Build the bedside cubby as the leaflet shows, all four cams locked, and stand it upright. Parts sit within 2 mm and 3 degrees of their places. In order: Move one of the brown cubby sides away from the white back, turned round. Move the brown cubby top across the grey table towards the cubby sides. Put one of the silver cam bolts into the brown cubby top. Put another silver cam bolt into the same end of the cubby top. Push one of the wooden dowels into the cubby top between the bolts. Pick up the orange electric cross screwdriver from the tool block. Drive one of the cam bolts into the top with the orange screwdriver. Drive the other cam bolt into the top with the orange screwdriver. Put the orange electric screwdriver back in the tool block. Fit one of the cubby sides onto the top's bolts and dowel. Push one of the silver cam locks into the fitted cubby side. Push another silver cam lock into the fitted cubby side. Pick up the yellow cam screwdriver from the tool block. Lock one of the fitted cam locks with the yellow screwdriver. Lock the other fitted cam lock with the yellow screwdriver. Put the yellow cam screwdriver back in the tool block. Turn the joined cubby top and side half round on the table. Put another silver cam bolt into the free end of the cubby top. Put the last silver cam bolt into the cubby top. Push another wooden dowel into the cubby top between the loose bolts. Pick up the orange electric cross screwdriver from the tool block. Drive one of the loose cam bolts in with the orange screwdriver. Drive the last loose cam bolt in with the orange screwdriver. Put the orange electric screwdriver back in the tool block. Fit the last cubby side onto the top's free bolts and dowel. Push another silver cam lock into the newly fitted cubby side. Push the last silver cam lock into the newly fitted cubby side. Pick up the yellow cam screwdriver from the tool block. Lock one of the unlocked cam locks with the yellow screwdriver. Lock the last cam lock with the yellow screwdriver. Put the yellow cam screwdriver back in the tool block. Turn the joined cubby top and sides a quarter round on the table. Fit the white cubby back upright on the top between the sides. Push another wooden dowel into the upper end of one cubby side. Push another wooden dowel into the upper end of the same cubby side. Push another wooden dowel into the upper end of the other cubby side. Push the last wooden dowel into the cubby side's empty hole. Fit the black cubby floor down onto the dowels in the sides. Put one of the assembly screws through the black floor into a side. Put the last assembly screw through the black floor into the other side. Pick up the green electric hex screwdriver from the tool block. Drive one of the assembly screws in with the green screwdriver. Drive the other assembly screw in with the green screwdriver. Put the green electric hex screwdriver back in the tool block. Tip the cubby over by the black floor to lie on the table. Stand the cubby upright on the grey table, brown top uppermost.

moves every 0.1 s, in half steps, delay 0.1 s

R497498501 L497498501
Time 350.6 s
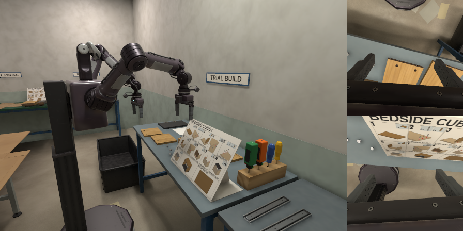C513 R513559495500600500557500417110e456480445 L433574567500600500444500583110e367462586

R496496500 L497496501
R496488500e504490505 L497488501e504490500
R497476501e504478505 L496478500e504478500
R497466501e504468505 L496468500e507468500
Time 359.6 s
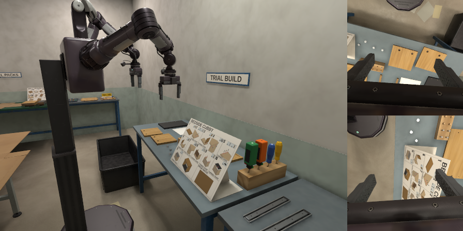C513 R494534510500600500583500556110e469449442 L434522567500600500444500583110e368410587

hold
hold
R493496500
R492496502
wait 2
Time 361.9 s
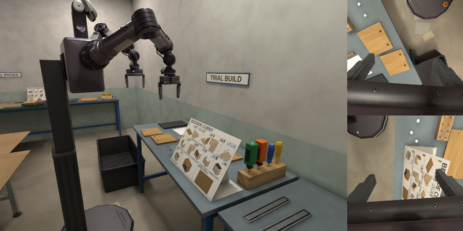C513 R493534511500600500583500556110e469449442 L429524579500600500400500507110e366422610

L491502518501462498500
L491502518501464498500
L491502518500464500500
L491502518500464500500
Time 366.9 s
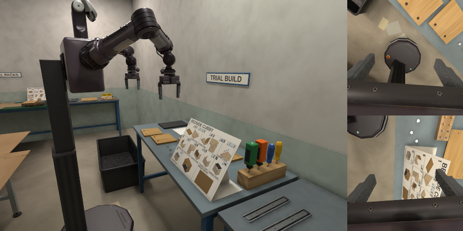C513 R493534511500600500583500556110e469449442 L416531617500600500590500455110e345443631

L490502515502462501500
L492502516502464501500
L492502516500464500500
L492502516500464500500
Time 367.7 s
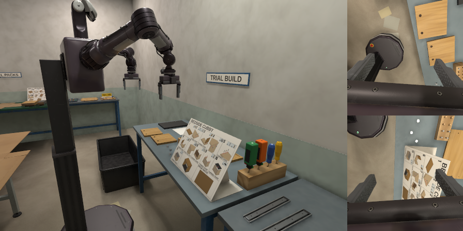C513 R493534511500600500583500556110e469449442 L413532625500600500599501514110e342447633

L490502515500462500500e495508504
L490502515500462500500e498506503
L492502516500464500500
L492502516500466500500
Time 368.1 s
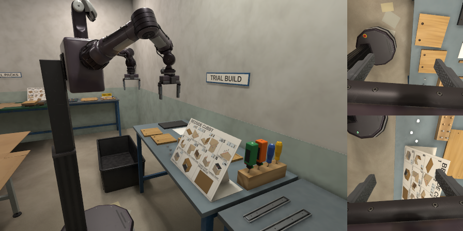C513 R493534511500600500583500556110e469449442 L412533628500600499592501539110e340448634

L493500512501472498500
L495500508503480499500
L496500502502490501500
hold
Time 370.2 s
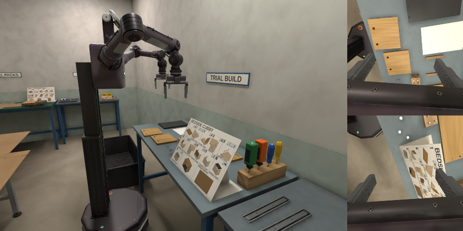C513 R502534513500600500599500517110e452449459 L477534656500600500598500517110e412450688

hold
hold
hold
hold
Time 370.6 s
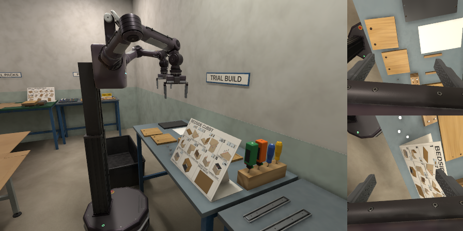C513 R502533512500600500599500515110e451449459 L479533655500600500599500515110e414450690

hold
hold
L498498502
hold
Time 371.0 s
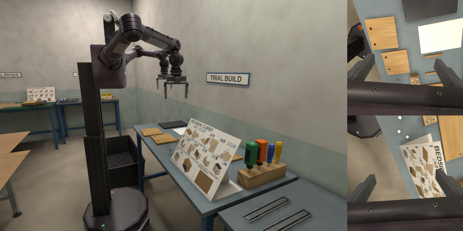C513 R503534512500600500599500516110e452449460 L480534656499600500599501516110e415450689

hold
R487514510500506500480 L500516488500508500480
R480534528500514500500 L507538479500516500500
R474554545500522500500 L516558470500524500500
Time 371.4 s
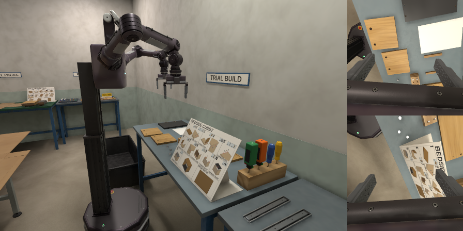C513 R501535513500600500599500514110e452450460 L479534655500600500599500513110e416450689

R466566558500528500500 L519572462500530500500
R460570561500532500500 L518580456500534500500
R458570561500532500500e545518540 L514578453500536498500
R456570561500530500500e548520548 L514578455500534498500e556538475
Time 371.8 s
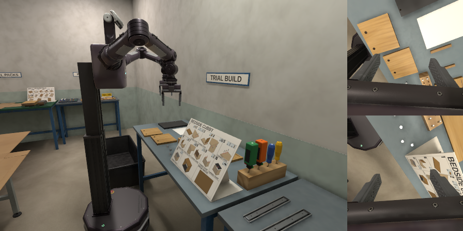C513 R495549525500600499600500493090e459453465 L484550647499600500600501491090e426453685

R456570561500530500500e550528553 L514578455498534498500
R460570561500532498500e548534552 L516578456498534498500
R460572561502532498500e547540560 L518578456500534498500e553552464
R460572561502532500500 L516578456500534500500e551558462
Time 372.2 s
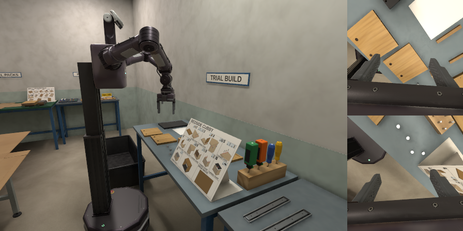C513 R485567540500600499594500467090e472461480 L488570636500600500593500462090e441464677

R460570561500532500500 L516580454500534500500
R458570561500530500500 L518578456500534498500
R458570559500530500500 L516578456500534498500
R458570559500532500500 L516576456500534498500
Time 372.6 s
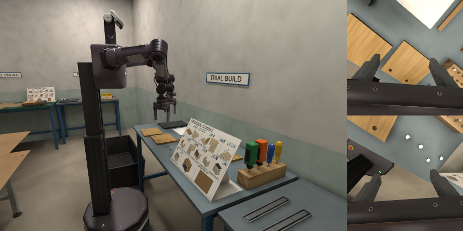C513 R477581552500600499585500448090e479471491 L492586627500600501581501442090e449472670

R458570561500532498500e513564572 L516576456500536498500e531564447
R458572561502530498500e505566573 L516578456500536500500
R460572561500530500500e497570568 L516580456498534500500
R460570559500532500500 L518578454498534498500e514568437
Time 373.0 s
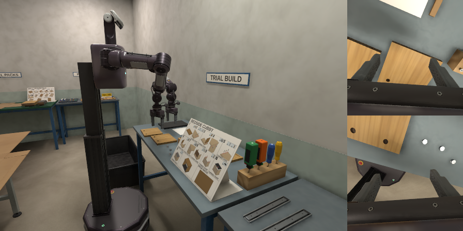C513 R468597566500600499571500429090e482485507 L496604617500600501562501422090e456485657

R460570561502532500500e477588552 L516574456500532498500e508572435
R460570561502530500500e470590547 L510560465500526498500
R461568555500528500500e460590543 L509540473500520498500
R466554546500524498500e463570536 L503520488e499526476
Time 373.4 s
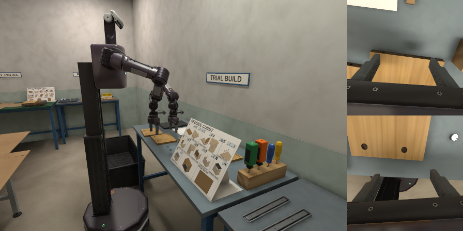C513 R460614580499600499551500414090e477504520 L499620608500600500542500409090e459498644

R476538533500518498500
R488518519 L498498502
hold
R498500498
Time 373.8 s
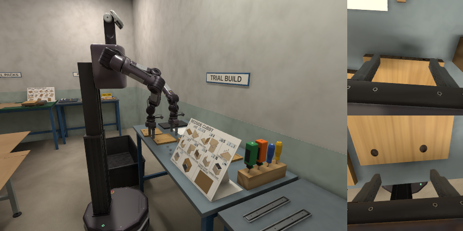C513 R454623588499600499539499408090e471515527 L500623607501600500538500408090e458501641

hold
hold
hold
R500498498
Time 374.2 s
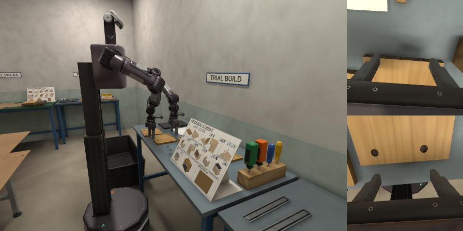C513 R454623588499600499540500408090e471515527 L500623606501600500538500408090e458501641

R501498496
hold
hold
hold
R500510500500502500500 L498508500
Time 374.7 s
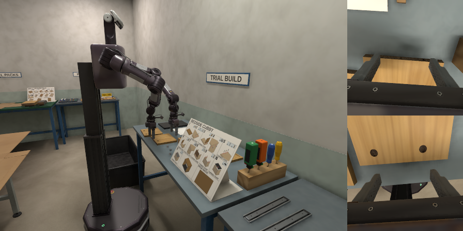C513 R455623587499600499540500408090e471515526 L500623606501600500539500408090e458501641

R502520502 L498520500
R500528502e486522502 L498528500500502500500
R500532502e480530497 L500532500e488538480
R500534500 L498532500
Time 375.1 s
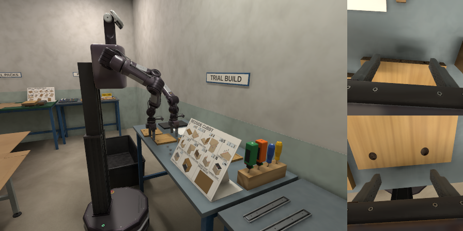C513 R455627588499600499539500408090e469517527 L500627607501600500538500408090e458504639

R502530500 L494530499
R506516501 L490516497
R512504503 L485504494
R513498506 L483498492
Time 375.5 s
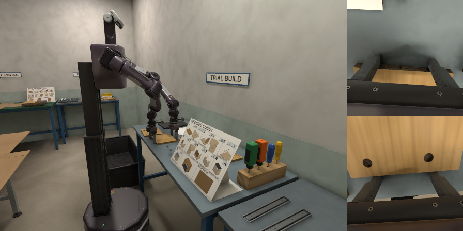C513 R456633588499600499539500408090e466521528 L500633606501600500538500407090e456510637

R519496508 L477496489
R519486508 L475486489
R521474509 L475478487
R521466507 L476474485
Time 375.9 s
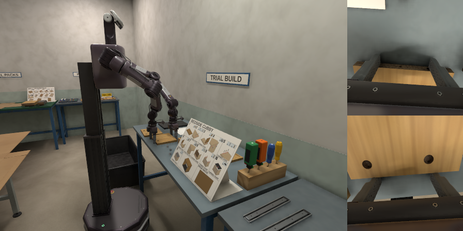C513 R456632589497600498539500408090e467521528 L500631607503600501539500408090e456507640

R519466506 L476474485
R519476506 L476484485
hold
R519492506
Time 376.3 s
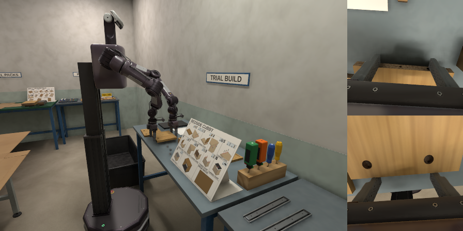C513 R456628589497600498539500408090e468519527 L500626607504600502539500408090e457505642

hold
R519488506 L473496487
R519464506 L473472487
R519442506e521468491 L475452487
R521456507 L476464485
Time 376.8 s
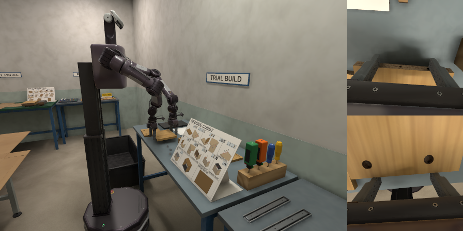C513 R456623589497600498539500408090e469518526 L500622607504600502539500408090e457503644

R519480506
hold
hold
hold
L475500487 B500502506
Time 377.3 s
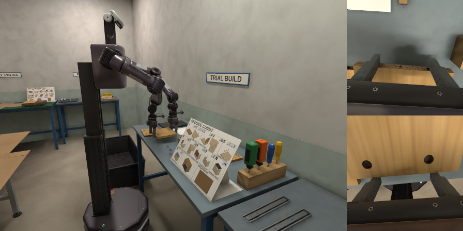C513 R456620588497600498539500408090e471516525 L500619607504600502539500408090e458500646

B499507516
B499512527
B498516538
B497520548
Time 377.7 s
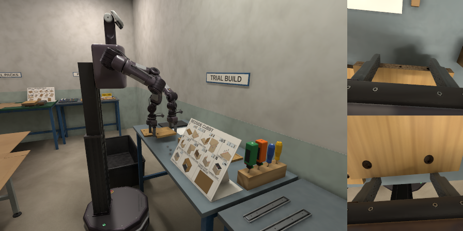C513 R455620594497600498543500410090e472516532 L497619614503600502543500410090e453500652

B497524556
B496527563
B495529569
B495530573
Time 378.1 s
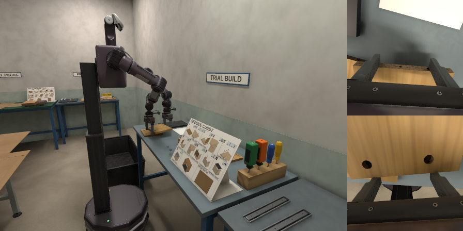C513 R446620616497600498558500418090e473516557 L484619643503600502558500418090e434500673

B495531576
B495532577
B494532576
B495531573
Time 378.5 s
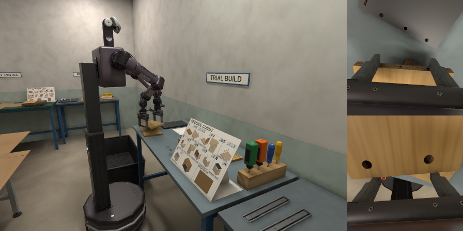C513 R427620643498600497575500434090e467516592 L458619678503600503575500434090e403500695

B495529569
B496526564
B496524557
B497520549
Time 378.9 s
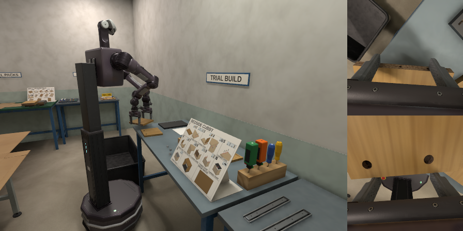C513 R405620664499600496588499452090e455516622 L427619705502600503587500451090e370500709

B498516539
B499512529
B499508518
hold
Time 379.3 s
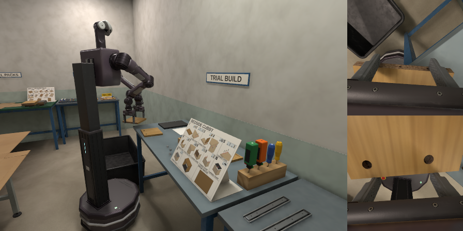C513 R390620673499600496593499463090e445516638 L407619717502600504593500463090e350500714

hold
hold
hold
hold
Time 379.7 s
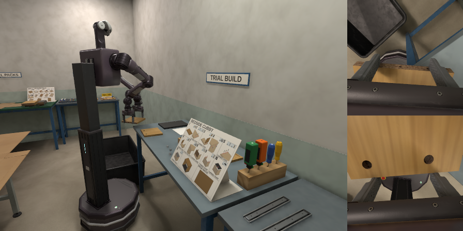C513 R389620673499600496593500464090e444516640 L406619717501600504593500464090e348500714

hold
R513494518506494498500 L487502472494494502500
R521496512507484500500 L484504472494486502500
R530496507507474500500 L481506472492476503500
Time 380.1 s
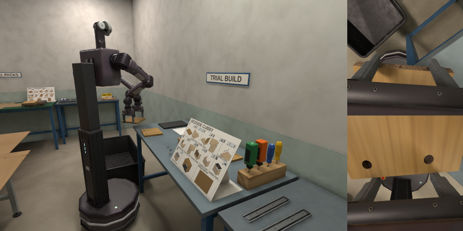C513 R389620673499600496594500466090e444516640 L405619718501600504594500466090e348500714

R536496505507466500500 L476506471493468500500
R536496508507464500500 L474504469493464500500
R534496512506464498500 L476504468493466500500
R532496513507464500500e516472505 L476504465493466500500
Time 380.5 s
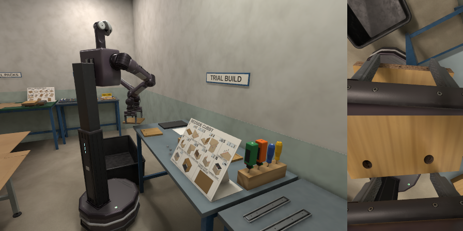C513 R396621671499600497599500490090e449513638 L400620717500600504599500489090e343502716

R531496514507462500500 L478504464493464500500
R531496514506462501500 L481504462494464499500
R528496517506464501500 L483502460494466499500
R524496519507464502500 L484502459493466498500
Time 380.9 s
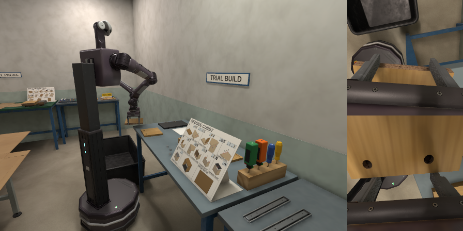C513 R403622669501600496598500518090e452508638 L395622716499600504598500518090e337505717

R523496520507462502500 L486502458493464498500
R521496522507462502500 L488500457495464496500
R517496522507464502500 L489500456495464496500
R515496524505464504500e506490501 L494500455495466496500e490512497
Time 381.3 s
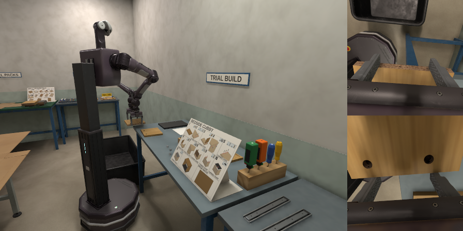C513 R410623670502600497589500545090e455505638 L389623712499600503589500545090e331508717

R514496525505462504500e504494499 L496500455495464496500e494512495
R512496526505462504500e503498498 L499498456495464496500
R509496526505462504500e504502495 L501498454496464495500
R505496524506462505500 L502498453496464495500
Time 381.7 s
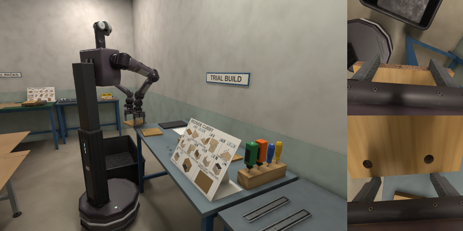C513 R417624672502600497573500568090e456503638 L385624706498600502573500568090e327510717

R504498525505462506500e500500500 L505498454496464495500
R499498526504462505500e497506500 L506498455496464495500
R498498524504462505500e496510501 L509498456498464494500
R495498526504462505500e496508501 L512496456498464494500
